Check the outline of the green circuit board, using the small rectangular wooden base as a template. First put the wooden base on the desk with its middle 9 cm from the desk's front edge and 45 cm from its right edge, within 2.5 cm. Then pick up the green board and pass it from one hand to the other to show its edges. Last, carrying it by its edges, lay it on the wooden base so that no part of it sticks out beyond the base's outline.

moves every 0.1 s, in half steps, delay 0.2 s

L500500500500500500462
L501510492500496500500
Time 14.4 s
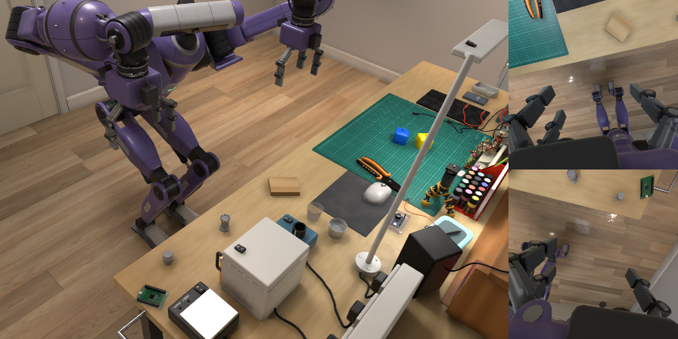C540 R443650448500600500435500424128e374610491 L539647529500600500435500424128e557615606

L501524478500488500500
L500540462500478500500
L500554447500470500500
L501562439500466500500
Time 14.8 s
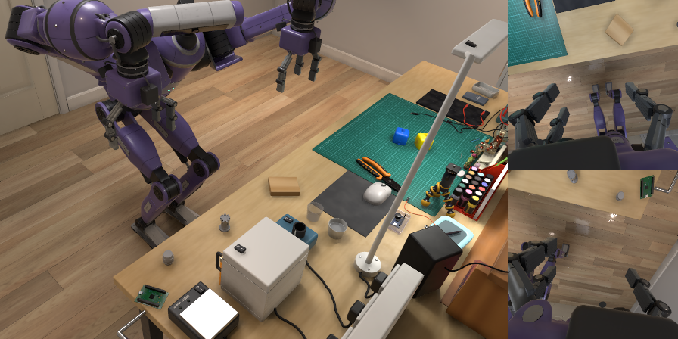C540 R443650448500600500435500424128e374610491 L539650526500600500440500420108e557615605

L501564439500464500500e495514454
L501566439498464500500e493512455
L501564439498464498500
L501564439498466498500
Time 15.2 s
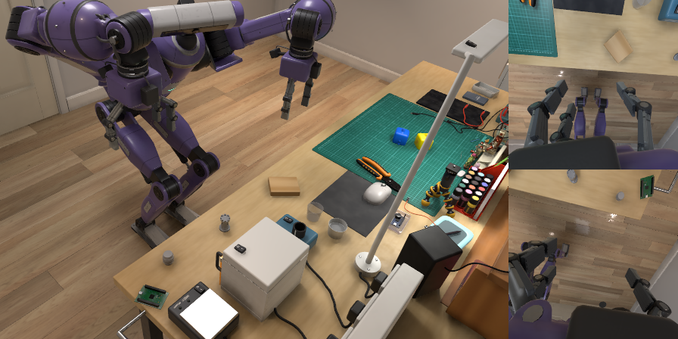C540 R443650448500600500435500424128e374610491 L539664513500600501463501407090e556619595

L500564437498466500500
L500568437498464500500
L502572437498464498500
L501574441500470500500
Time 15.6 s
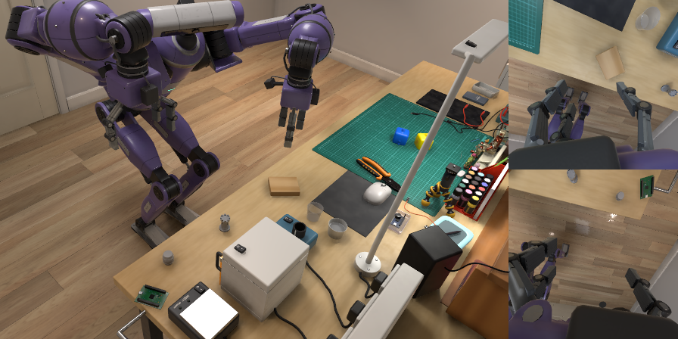C540 R443650448500600500435500424128e374610491 L539678499499600500489500401090e554623583

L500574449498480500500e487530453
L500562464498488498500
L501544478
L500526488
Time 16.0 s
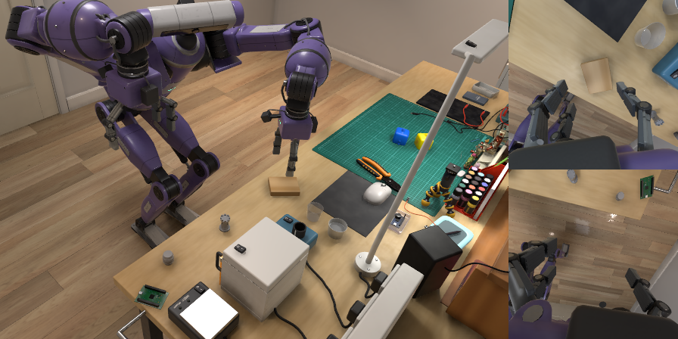C540 R443650448500600500435500424128e374610491 L539695487500600501509501400090e551631571

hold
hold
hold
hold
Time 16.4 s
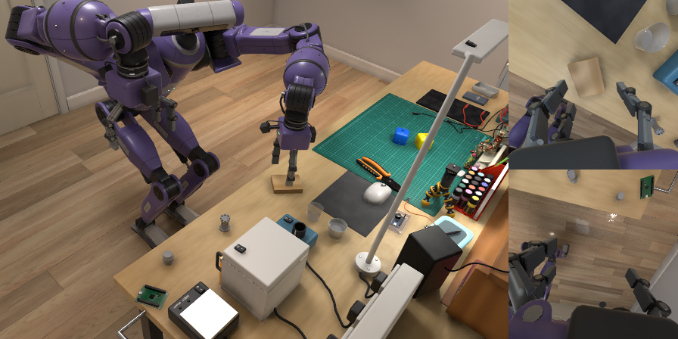C540 R443650448500600500435500424128e374610491 L539699485500600500510500401090e550634568

L502500502
L513502516500498500500
L525504533500496500500
L535506545500494500500
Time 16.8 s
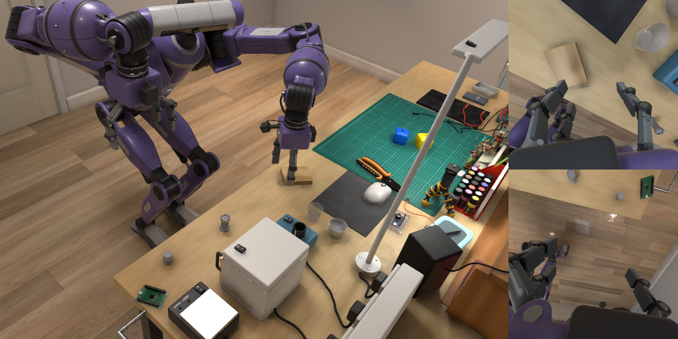C540 R443650448500600500435500424128e374610491 L539699486500600500510500401090e550634569

L538510547500494502500
L528526536500496502500
L516540522500498500500
L507544509
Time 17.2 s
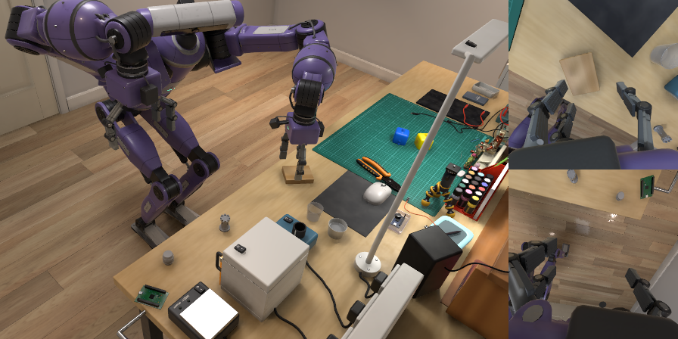C540 R443650448500600500435500424128e374610491 L547701495500600500514500401090e556634578

L502538502
L500530500
L500520500e499502496
L500520498500498500469
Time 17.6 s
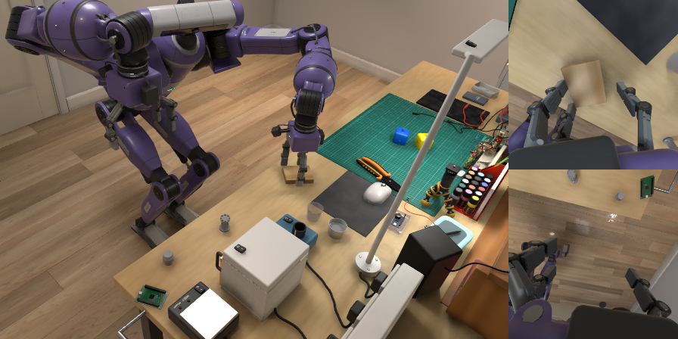C540 R443650448500600500435500424128e374610491 L548710497500600500515500401091e559638580

hold
hold
hold
hold
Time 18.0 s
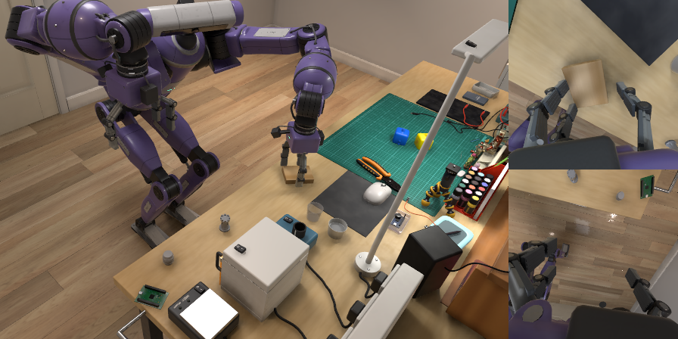C540 R443650448500600500435500424128e374610491 L548710497500600502515502401090e558638579

hold
hold
hold
L501514504498500498531
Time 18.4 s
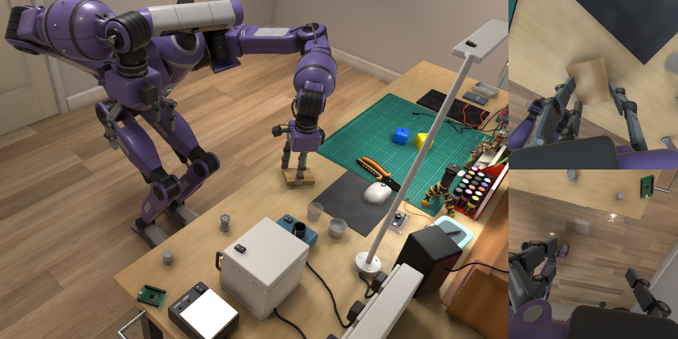C540 R443650448500600500435500424128e374610491 L548708496499600501515501401063e558637579

L501498504
L503478506
L507460505
L513464504
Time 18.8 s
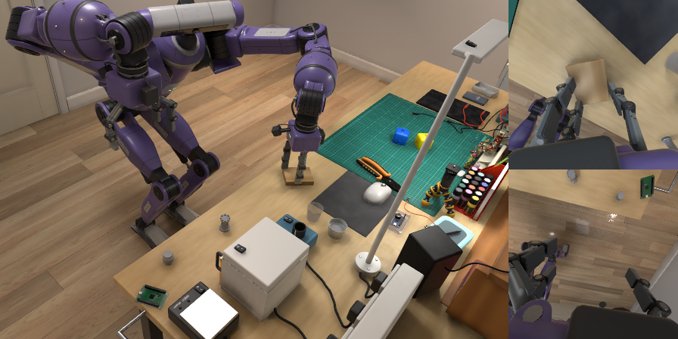C540 R443650448500600500435500424128e374610491 L548708497499600501515501401060e558637579

L515482506
L511496504
hold
hold
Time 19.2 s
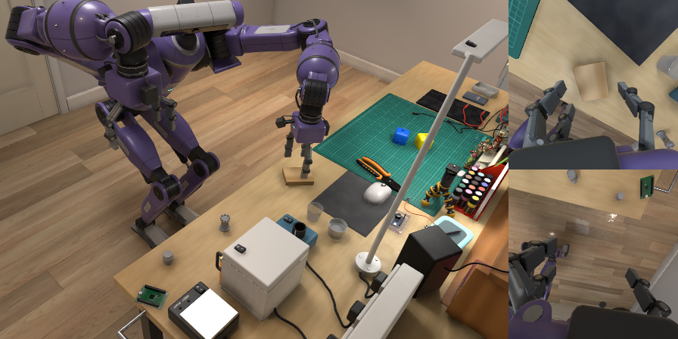C540 R443650448500600500435500424128e374610491 L551702498500600500515500401094e558635581

L500516500500502500496
L500534502500504500500
L500542502
L500536500
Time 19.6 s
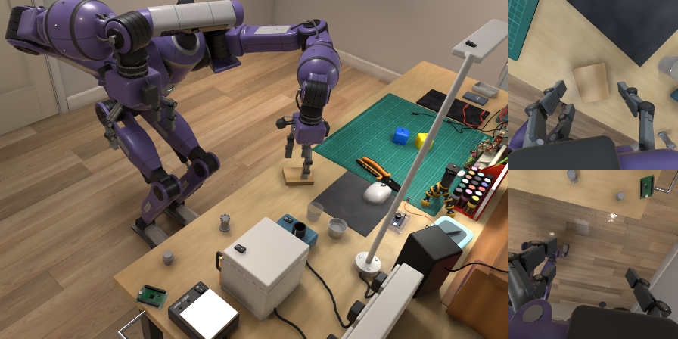C540 R443650448500600500435500424128e374610491 L551704498500600500514500401094e558635582

L498528500
L500520500
L500510500
L500504500
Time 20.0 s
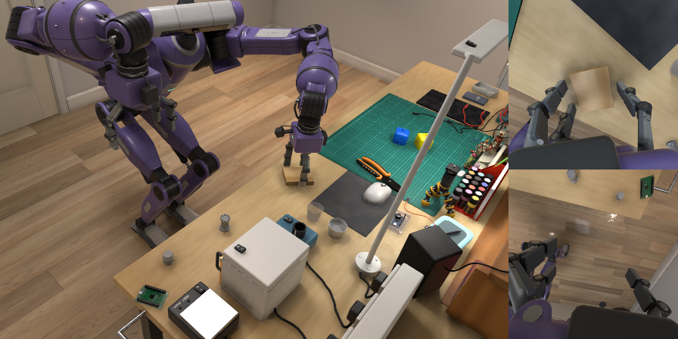C540 R443650448500600500435500424128e374610491 L551711498500600500513500401090e560639581

hold
L500500500500500500470
hold
hold
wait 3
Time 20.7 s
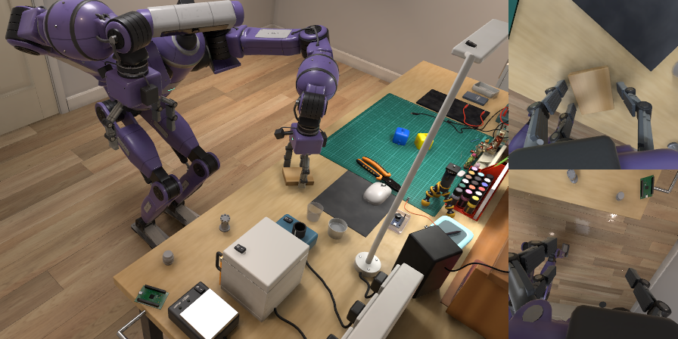C540 R443650448500600500435500424128e374610491 L551712498500600500513500401090e560640581

hold
hold
hold
hold
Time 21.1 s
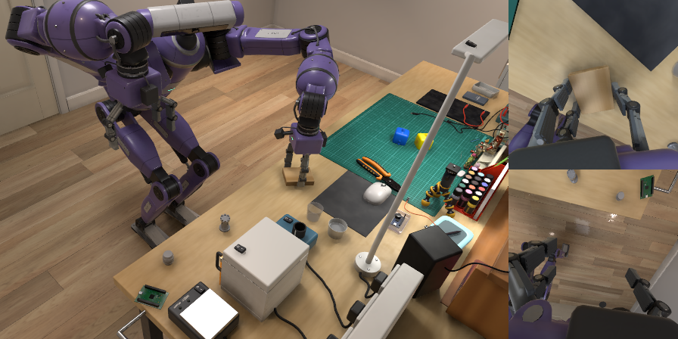C540 R443650448500600500435500424128e374610491 L551712498500600500513500401069e560640581

L497480496500504500500e495482497
L491462491500508500500
L478462475500518500500
L466480463500530500500
L461492455500534500500
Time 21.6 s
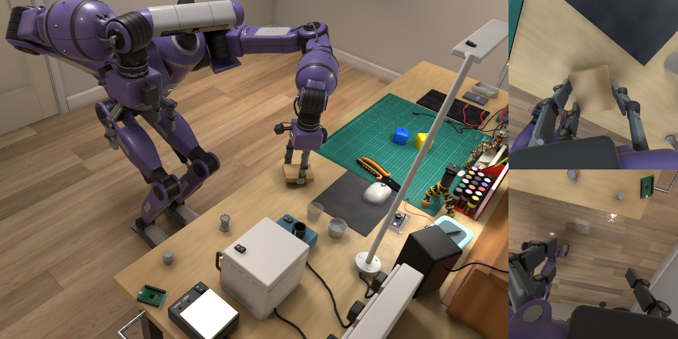C540 R443650448500600500435500424128e374610491 L549707497500600500509500400069e559637581

L458498454500534500500
L459498456500536498500
L459500456498536498500
L459500456498534500500
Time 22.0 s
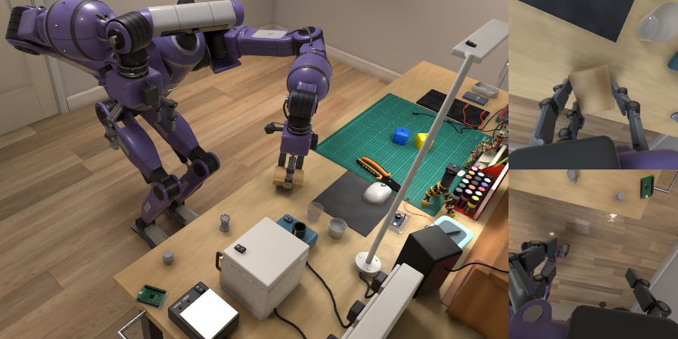C540 R443650448500600500435500424128e374610491 L540705487500600501483501402069e553638571

L461500455500534500500
L461500455500534500500
L461502457500534500500
L466504463498530500500e468504464
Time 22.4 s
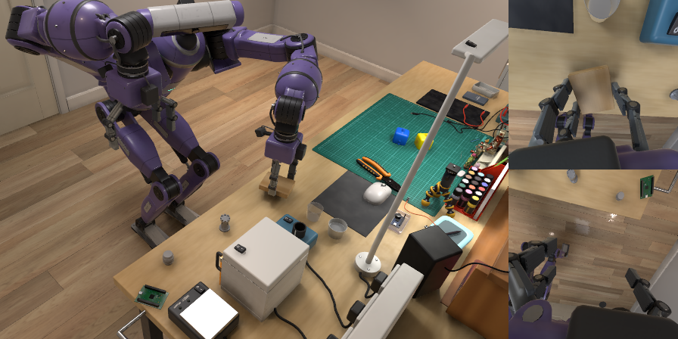C540 R443650448500600500435500424128e374610491 L531705477500600500457500410069e547640561

L471508468498524500500
L478518475498518500500
L483528482500514500500
L493528491
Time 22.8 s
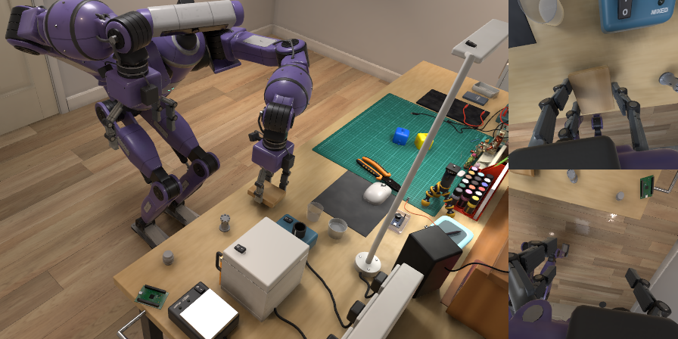C540 R443650448500600500435500424128e374610491 L524707469500600500439500421069e539641553

L498520498
L500512502
hold
L500500500500500500500
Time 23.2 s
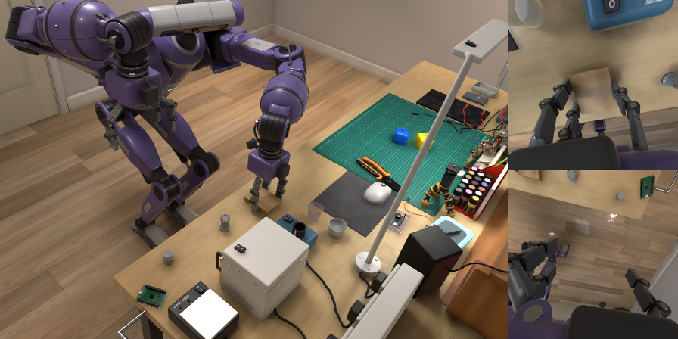C540 R443650448500600500435500424128e374610491 L522712468500600500435500424069e538645551

hold
L500502500500500500515
hold
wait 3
L500500500
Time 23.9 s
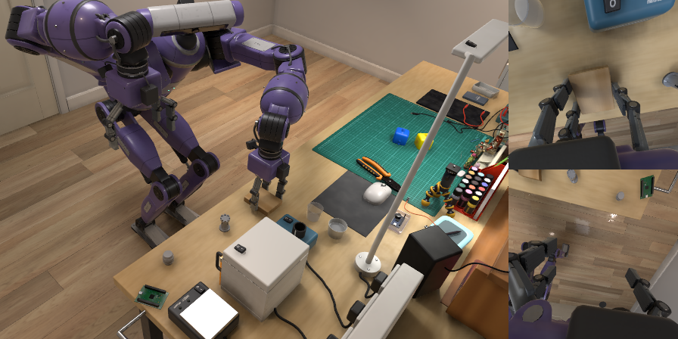C540 R443650448500600500435500424128e374610491 L523712468500600500435500424069e538645551

hold
hold
R500500500500500500460 L500478500
R500500500500500500460 L500452500
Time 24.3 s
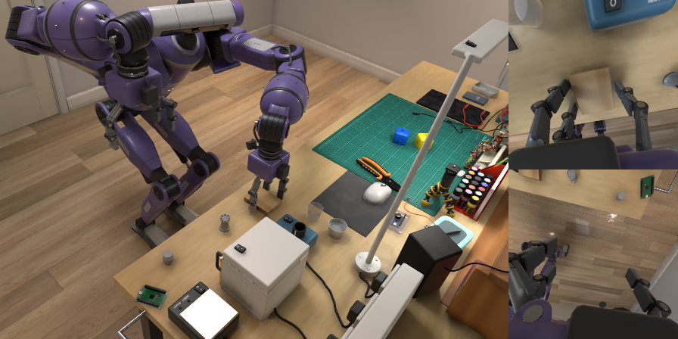C540 R443650448500600500435500424128e374610491 L523712468500600500435500424084e538645551

R500500500500500500460 L502428500501502504500
L506414499503506508474
R500500500 L508414499505508509500
R500500500500500500460 L508422497508510511500
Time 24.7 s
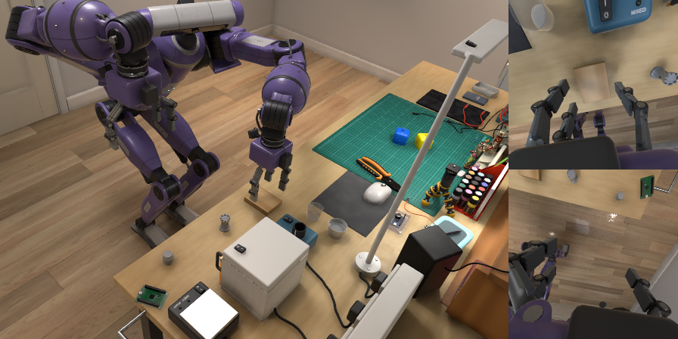C540 R443650448500600500435500424126e374610491 L523700468498600500434499425084e537641551

R500500500500500500460 L506442497508508511500
R500500500500500500469 L504462499505506507500
L504482499
hold
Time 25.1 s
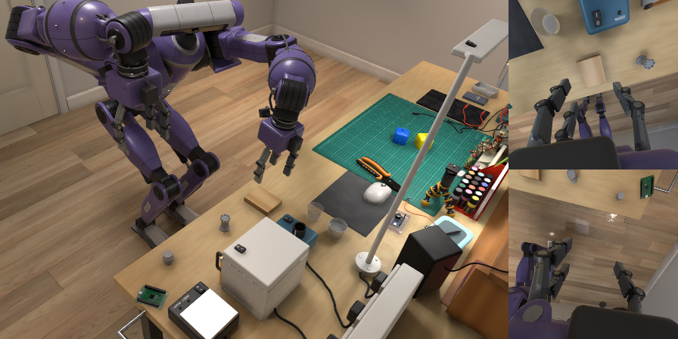C540 R443650448500600500435500424084e374610491 L524685468490599506430497429071e531636548

hold
L500502500
hold
hold
hold
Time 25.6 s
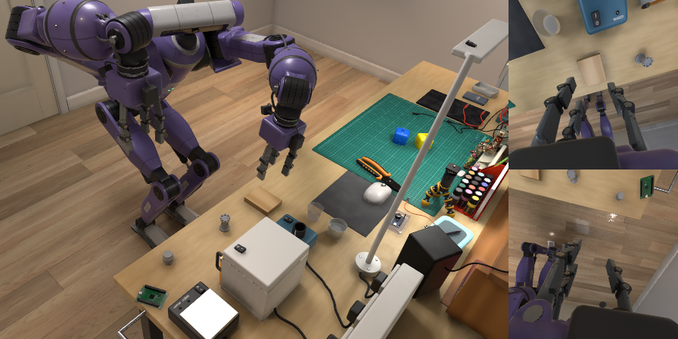C540 R443650448500600500435500424056e374610491 L525684467490599506429497430058e529636547

R499502496
R494504485501500496500
R487508470501498492500
R481514454500498490500
R477524441502496490500
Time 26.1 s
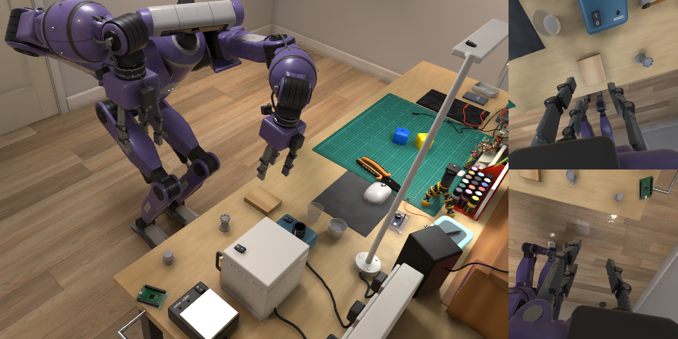C540 R442651446502600500435502424056e373611490 L525684467490599506429497430058e529636547

R475534429502496488500
R475546419502494486500e491554465
R477556417502492488500e496566458
R481568414502488490500e507566456 L500500500
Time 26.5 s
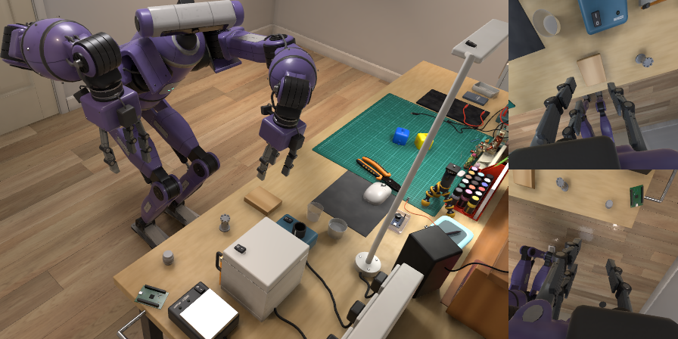C540 R438655434510599502437508423056e370619486 L525684467490599506429497430058e529636547

R489580415501486492500e516564457
R500588419499484494500e526564456
R509588426498480498500e536558456
R520586432496478501500
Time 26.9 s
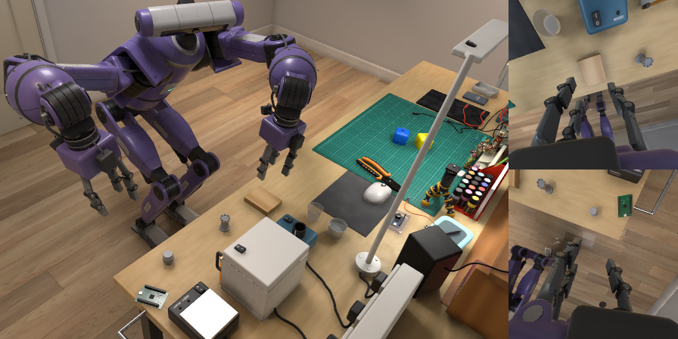C540 R433672413520598506447516417056e372633476 L525684467490599506429497430058e529636547

R529580439493476505500e555544463
R532572446491474507500e560532466
R537554452491474509500e565520474
R534542458489476510500e561512476
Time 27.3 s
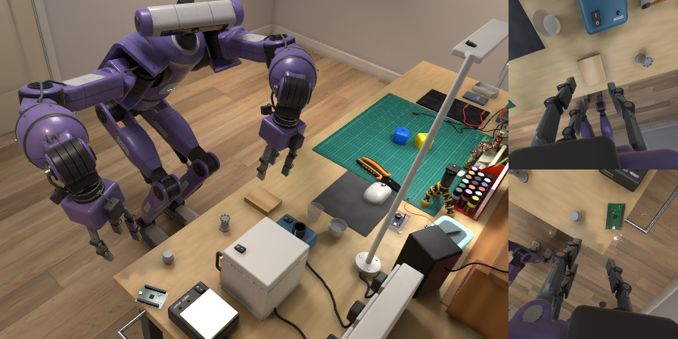C540 R438691399518598507462514408056e382646466 L525684467490599506429497430058e529636547

R533528465489476510500e556506483
R528518469490480512500e551502488
R525508476489484510500e541500490
R519502481491486507500e532496495
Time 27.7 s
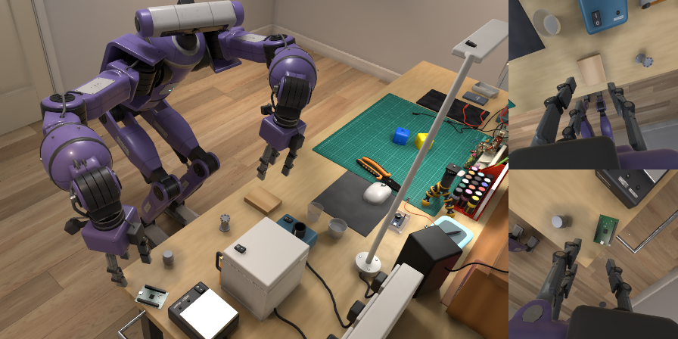C540 R445699390509599504479506402056e396649460 L525684467490599506429497430058e529636547

R512500486493490505500e520494497
R507500493
R502500498498500502500
hold
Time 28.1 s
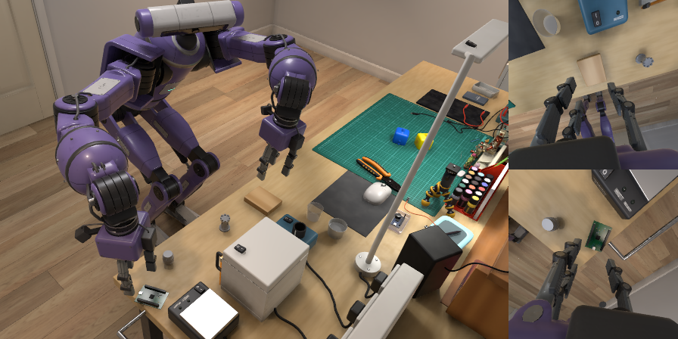C540 R449700386504600499488500401056e404648459 L525684467490599506429497430058e529636547

hold
R500520500
R502540500
R502546500
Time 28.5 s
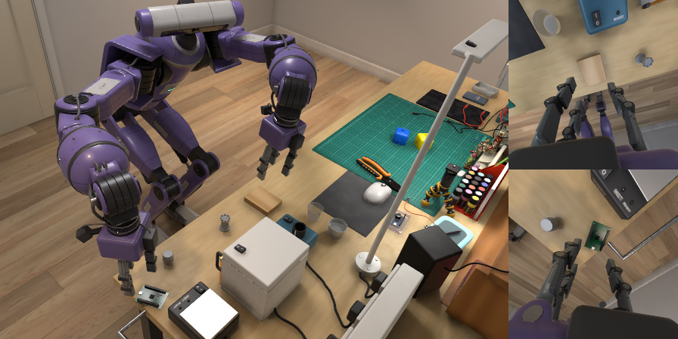C540 R449700386503600499488499401056e404648459 L525684468490599506429497430058e529636547

R500540500
R500530500
R500522500
R500512500
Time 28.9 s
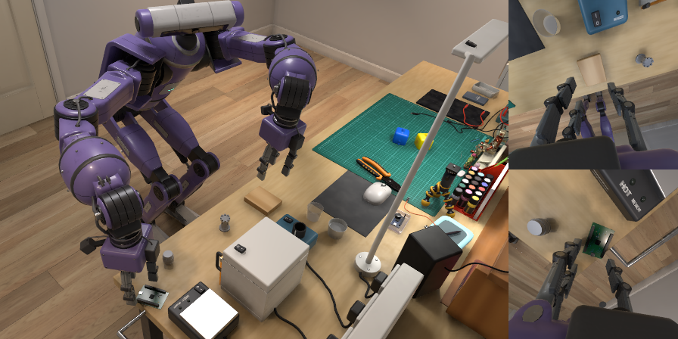C540 R449710386503600499488500401056e403651459 L525684467490599506429497430058e529636547

hold
hold
R500500500500498500479
R500500500
R500500500500500500500
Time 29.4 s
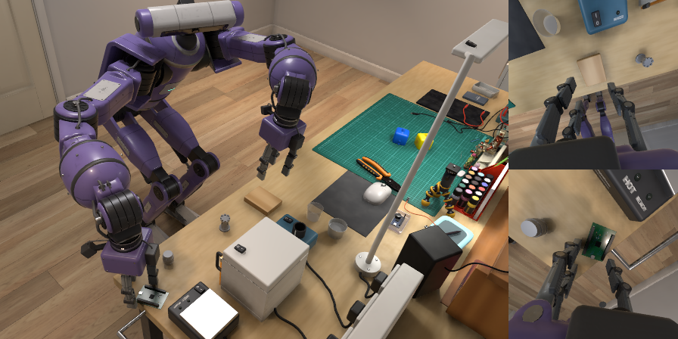C540 R449712386503600499488499401056e403652458 L525684467490599506429497430058e529636547

hold
hold
hold
R500500500500500500492
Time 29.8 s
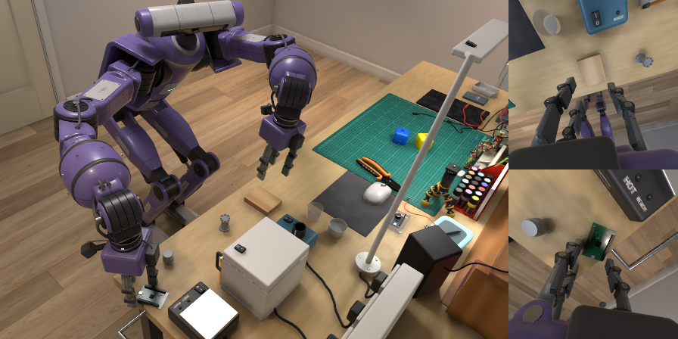C540 R449712386503600499489499401046e403652458 L525684467490599506429497430058e529636547

hold
hold
hold
R500476500
R503450504
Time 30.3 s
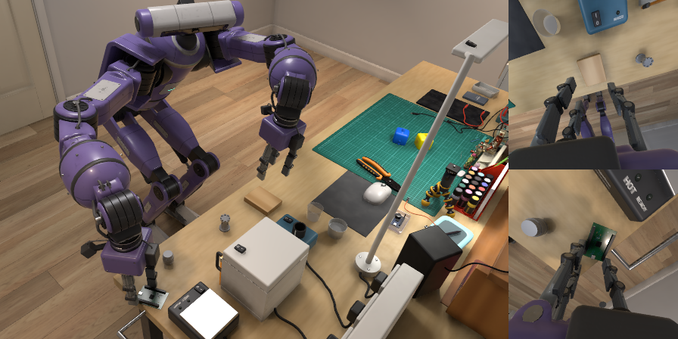C540 R449712386503600499489499401040e403652458 L525684467490599506429497430058e529636547

R509432517500502498500
R520430535499504494500
R535454559498506490500
R547486582498508488500
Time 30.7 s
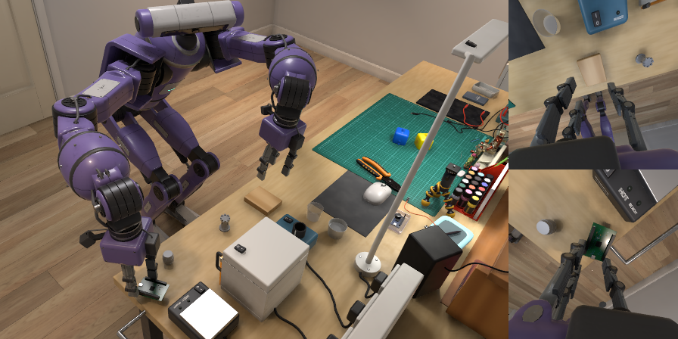C540 R450703388504600499488499401040e402649459 L525684467490599506429497430058e529636547

R553502591498508486500
R553504591498508486500
R553502591498510486500
R555504593498510486500
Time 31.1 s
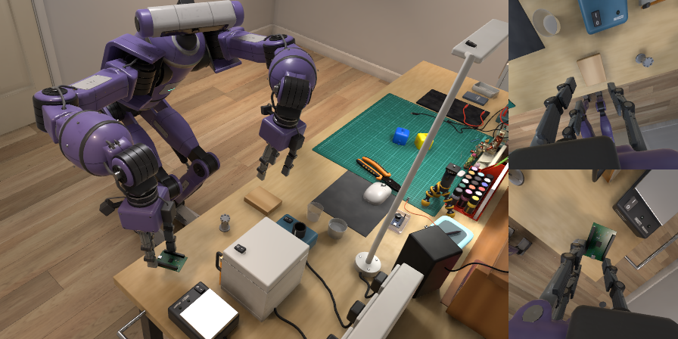C540 R460697404512599495482497402040e390646463 L525684467490599506429497430058e529636547

R555504593498508486500
R553504591498508486500
R553504591498508486500
R553504591498508486500
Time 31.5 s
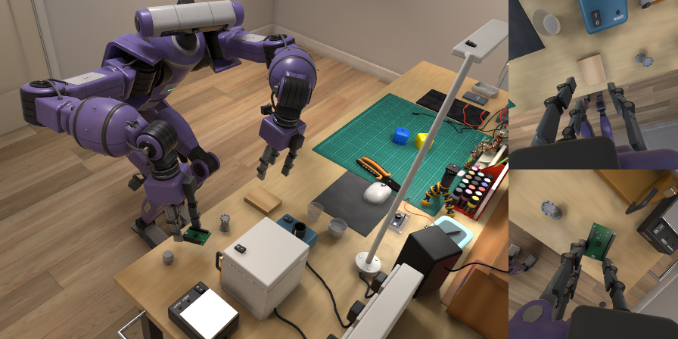C540 R471697424521597490475495403040e383644466 L525684467490599506429497430058e529636547

R555504591496508486500
R555504591496508488500e516496496
R553502591496508488500
R555500591494508487500
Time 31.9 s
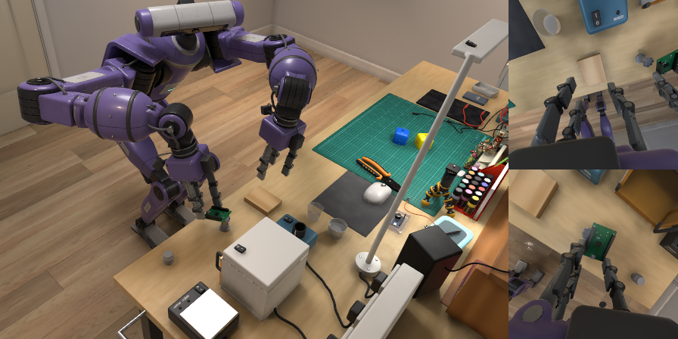C540 R483698444529594484468494406040e382644466 L525684467490599506429497430058e529636547

R553504591494508489500
R552504587496508488500
R547502580496506490500
R537502567
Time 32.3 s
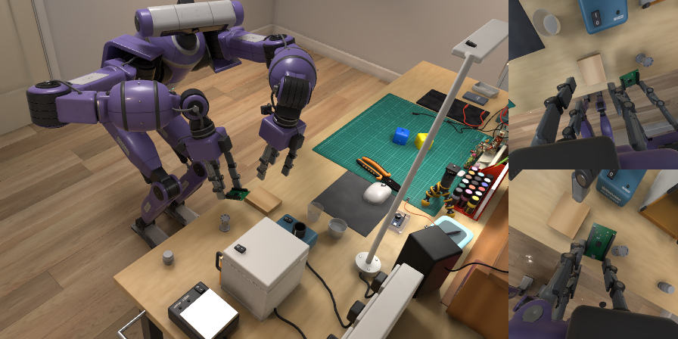C540 R495698464536590478461493408040e390644463 L525684467490599506429497430058e529636547

R528500550500500498500e551502490
R519500531e534498495
R509500517e518496499
hold
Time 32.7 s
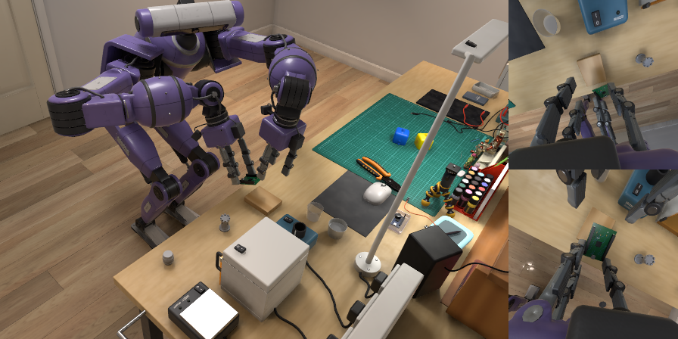C540 R504699478539588475458493410040e402646460 L525684467490599506429497430058e529636547

hold
hold
L491514505
L483528511500498502500
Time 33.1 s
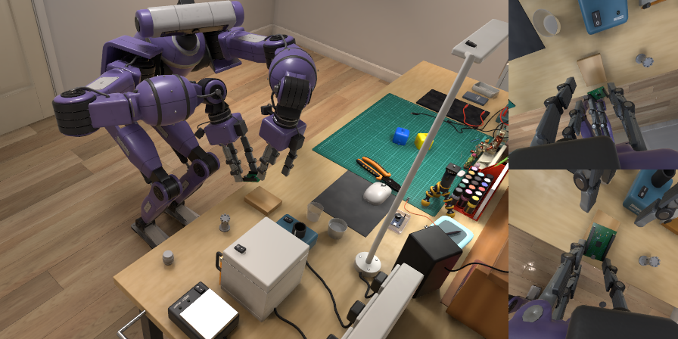C540 R505699480540588475458493410040e405645459 L525684467490599506429497430058e529636547

L483534511
L485530508e516504512
L489524508
L493514505
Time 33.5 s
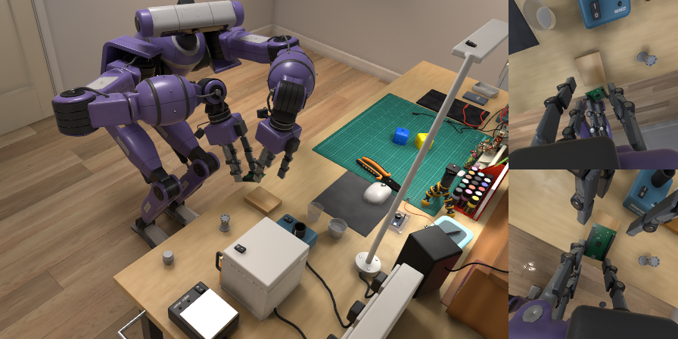C540 R505699480540588475458493409040e404645459 L523688469489599506430497429058e533638549

L496510503
hold
hold
L500498500500500500477
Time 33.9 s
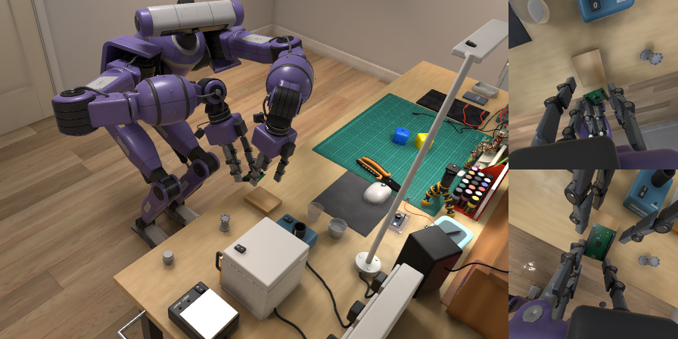C540 R505699480540588475458493409040e404645459 L520692470489599506430497429058e535638550

hold
hold
hold
hold
